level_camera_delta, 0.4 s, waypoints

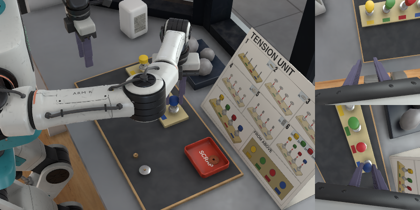R 55 987 939, 0 100 0, 100 0 4, 29. L -219 941 1074, 0 100 0, 46 0 -89, 42. Base. Camera 1066, 0 73 68, 100 -1 0

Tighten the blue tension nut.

R500500500500501500513 L500500500 B500500500
